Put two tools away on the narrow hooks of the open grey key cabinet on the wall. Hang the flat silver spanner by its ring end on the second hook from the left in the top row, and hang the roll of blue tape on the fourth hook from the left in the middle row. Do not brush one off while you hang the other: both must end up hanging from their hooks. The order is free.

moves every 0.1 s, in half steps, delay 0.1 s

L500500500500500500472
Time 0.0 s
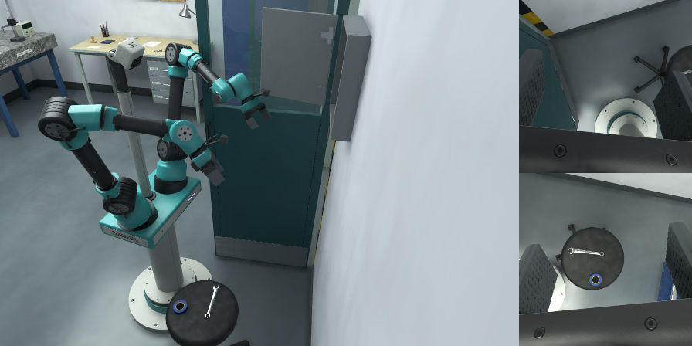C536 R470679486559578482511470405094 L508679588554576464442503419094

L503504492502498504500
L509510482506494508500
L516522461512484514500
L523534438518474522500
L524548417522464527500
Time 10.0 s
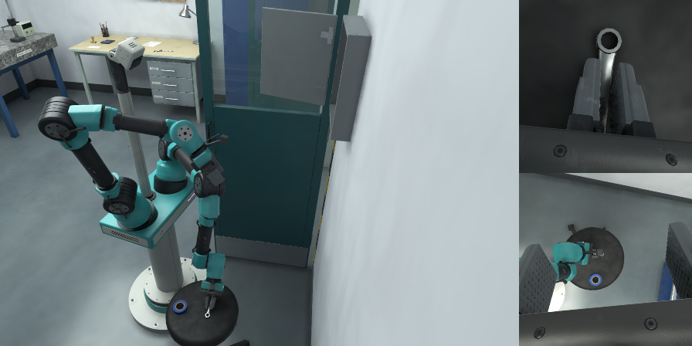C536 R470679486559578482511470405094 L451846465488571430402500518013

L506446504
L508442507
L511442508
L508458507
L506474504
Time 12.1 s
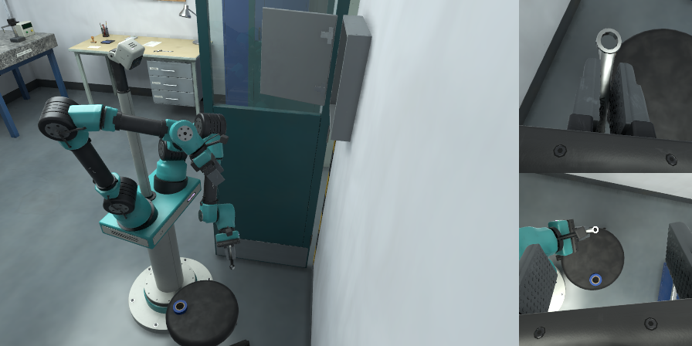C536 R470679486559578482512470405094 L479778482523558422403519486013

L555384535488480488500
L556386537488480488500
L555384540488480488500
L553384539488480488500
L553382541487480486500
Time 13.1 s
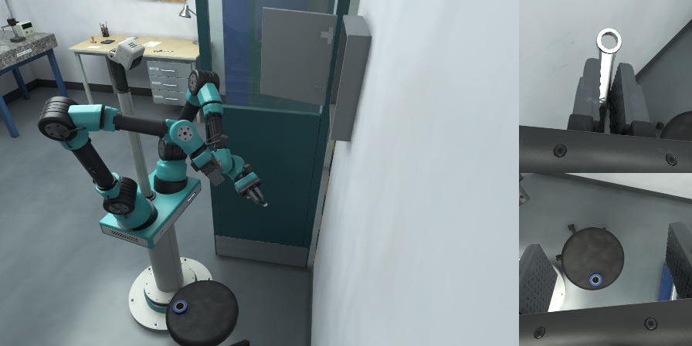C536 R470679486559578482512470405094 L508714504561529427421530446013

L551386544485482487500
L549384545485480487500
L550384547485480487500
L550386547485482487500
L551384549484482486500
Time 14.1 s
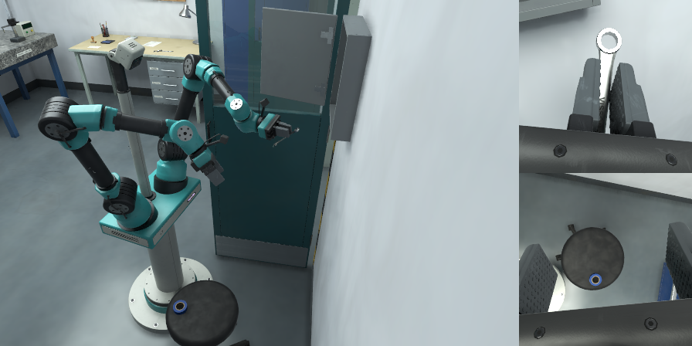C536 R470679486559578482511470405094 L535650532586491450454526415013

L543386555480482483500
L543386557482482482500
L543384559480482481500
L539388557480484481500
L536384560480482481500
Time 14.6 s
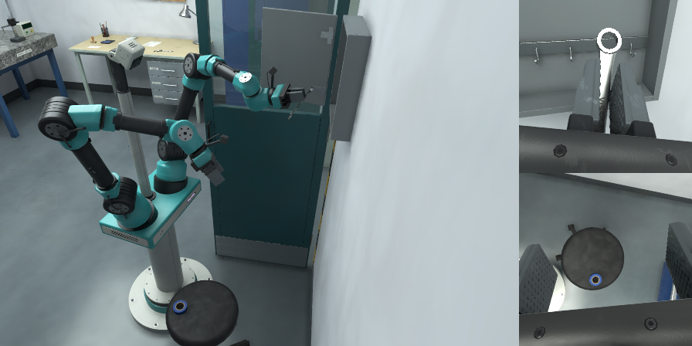C536 R470679486559578482511470405094 L547619547590470469472515405013

L533386562481482480500
L525394559481484480500
L519404553482486482500
L512430539487490486500
L507458523491494491500
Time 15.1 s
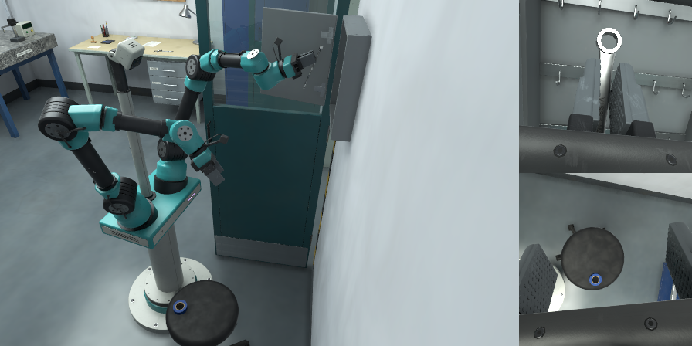C536 R470679486559578482511470405094 L554590563587451488488502401013

L503480510496496495500
hold
L500500500
hold
L502500499
L513500496
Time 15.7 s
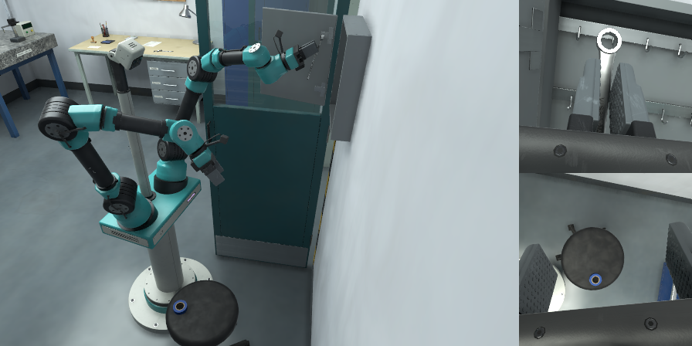C536 R470679486559578482511470405094 L555586565585449492490500401013

L527498491
L549496482
L566492476
L571494476
L560492482502498499500
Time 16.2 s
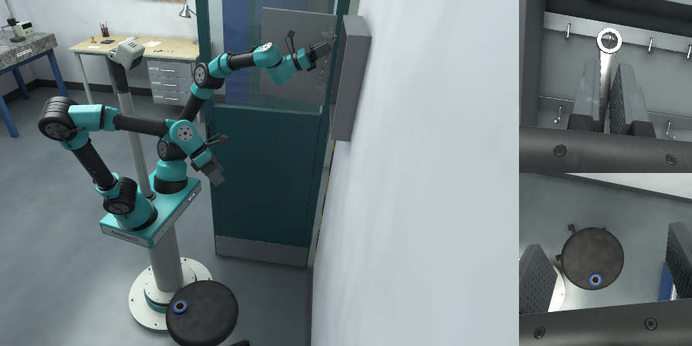C536 R470679486559578482511470405094 L569585560585449492490500401013

L545496487
L531500491
L521502498
L518506496
L514506497
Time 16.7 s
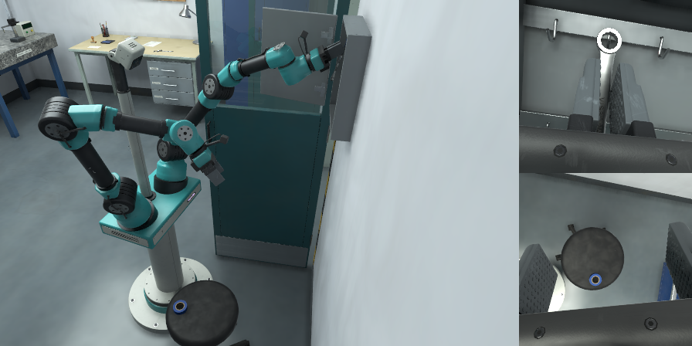C536 R470679486559578482511470405094 L577585558585449492491500400013

L512508497
L509508500
L504508500
L503506501
hold
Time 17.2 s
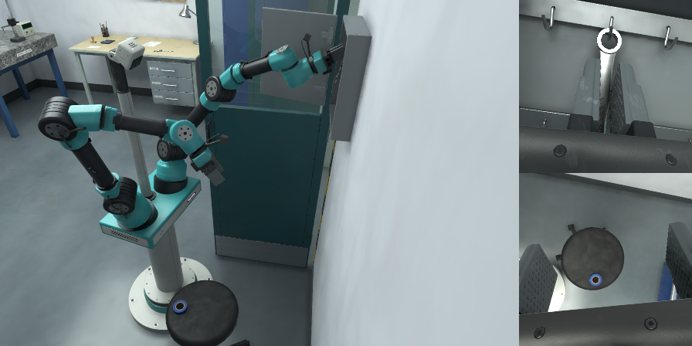C536 R470679486559578482511470405094 L579587558585448492491500400013

hold
L500502500498500501518
hold
hold
hold
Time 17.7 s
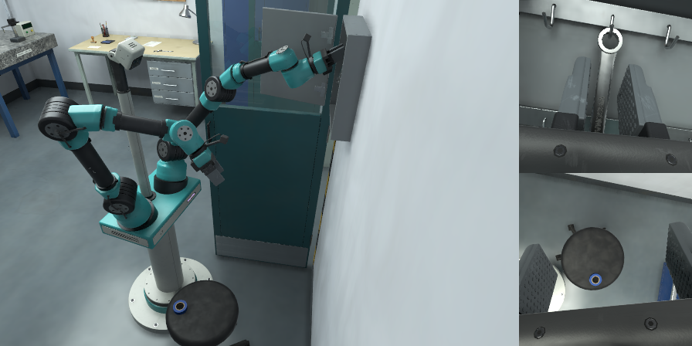C536 R470679486559578482511470405094 L580587558585449492491500400031

hold
hold
L486500503502500499540
L467502505502500499540
L443504510500500500540
L427516505501500502540
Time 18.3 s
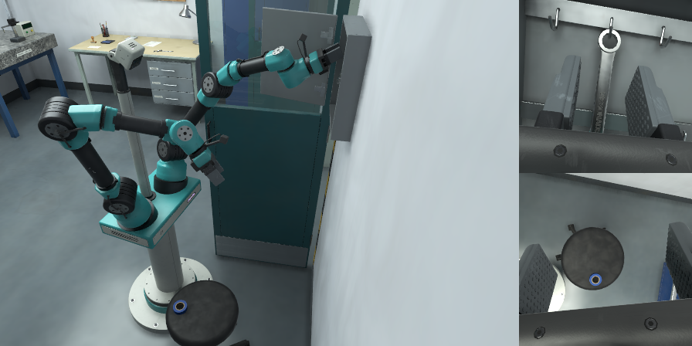C536 R470679486559578482512470405094 L573588559585449492491501400050

L421544490503504505540
L429578468505508511535
L437594458508510512500
L444604450511512513500
L451608446511514513500
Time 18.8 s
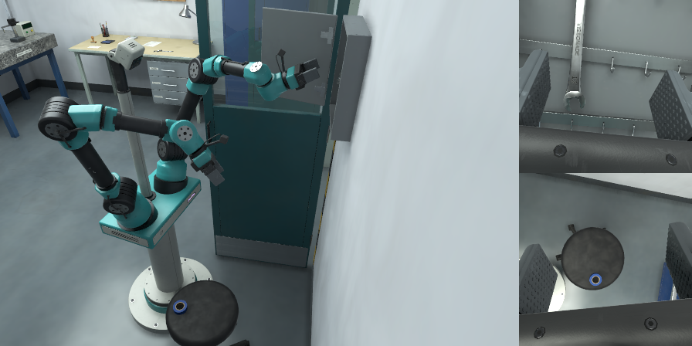C536 R470679486559578482512470405094 L554608551588456482483505402094

L451610446512514514500
L453610450513514514500
L453610450512516512500
L451612450512516514500
L449612451512514514500
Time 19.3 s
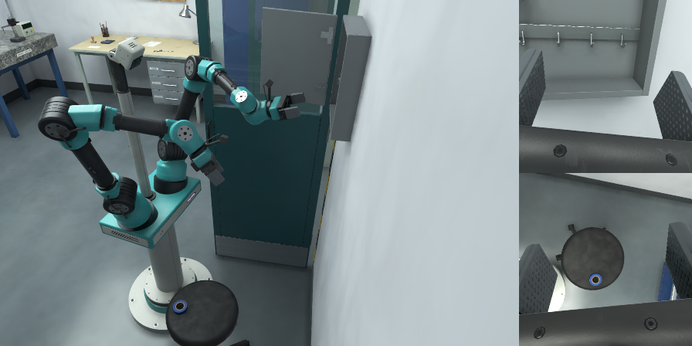C536 R470679486559578482511470405094 L540639537589470466468513406094

L450610453512516512500
L448612454513516514500
L449608456512516514500
L448610454511518513500
L449610456512518512500
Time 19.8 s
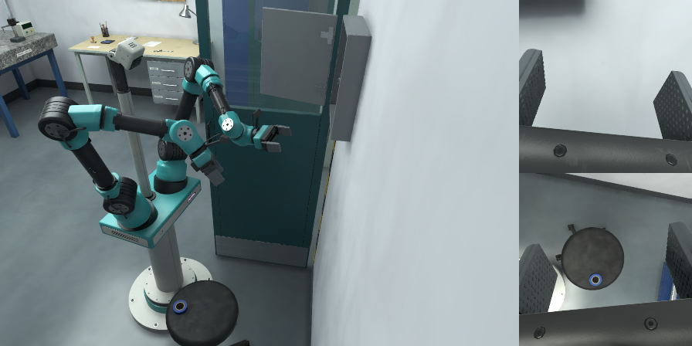C536 R470679486559578482511470405094 L526669524585485450452518414094

L447612455512518512500
L447610455512518512500
L449610456512516512500
L448612457511516513500
L448612458511516513500
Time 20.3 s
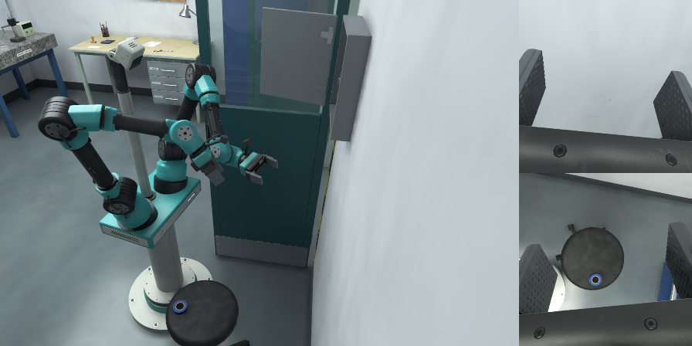C536 R470679486559578482511470405094 L512700511577501436437521425094

L450612458512516512500
L451610459512516510500
L449614460512516510500
L450612462509516509500
L446616462509516509500
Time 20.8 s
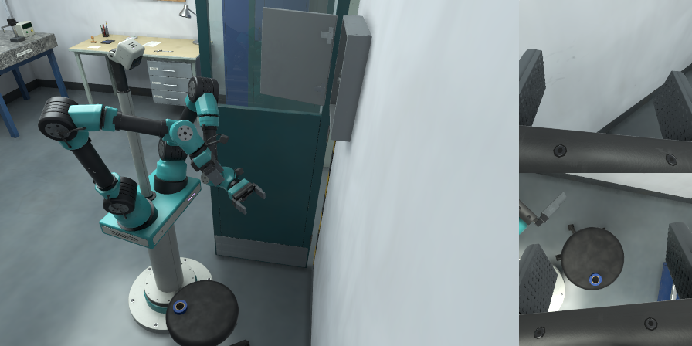C536 R470679486559578482511470405094 L498731500566515426425521438094

L445614465509516509500
L445608465510514511500
L443608466510514511500
L439608466512516510500
L437610466512516510500
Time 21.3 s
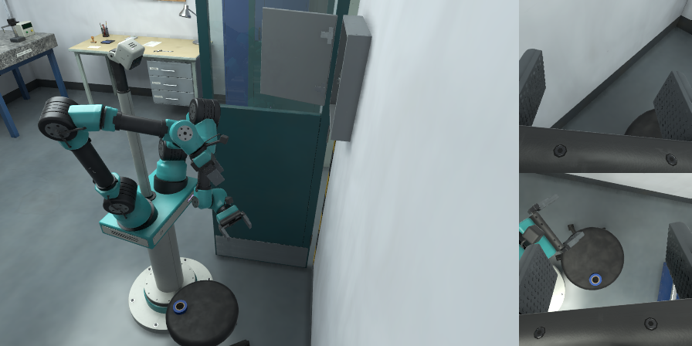C536 R470679486559578482511470405094 L482762490552528419415519451094

L434604466510514511500
L430602466511514513500
L424600464513514514500
L424596464515514513500
L419592462518514514500
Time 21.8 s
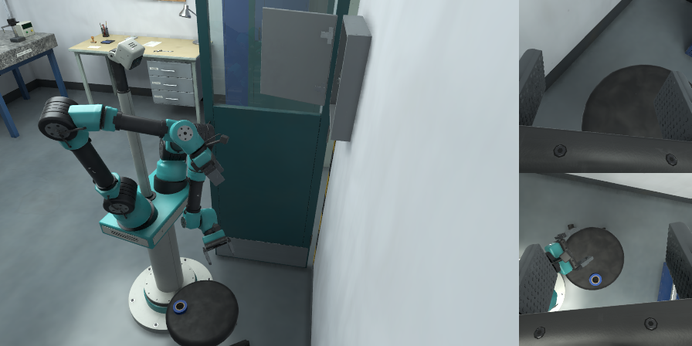C536 R470679486559578482511470405094 L462790480537542417407513465094

L414590462520512514500
L409586460520512514500
L406582459520512514500
L406578464522512514500
L405578466523512515500
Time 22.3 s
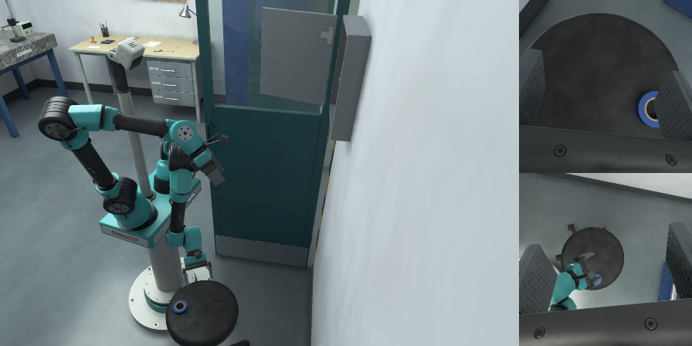C536 R470679486559578482511470405094 L437814469521562424403506478094

L407582470522510514500
L416586474521508512500
L441586484515506508500
L471578494
L489562501503502501500
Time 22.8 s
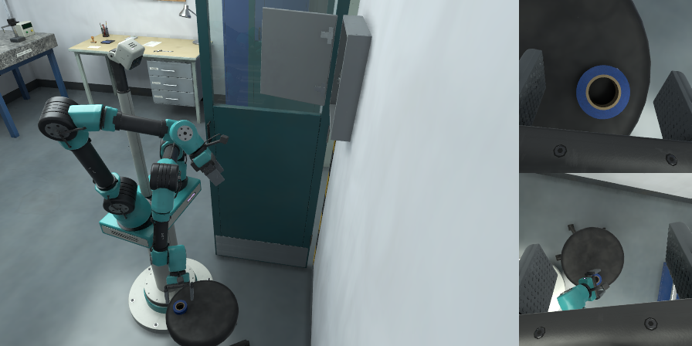C536 R470679486559578482511470405094 L419837463511574434401500484094

L498540501
L502520499
L500506500
hold
hold
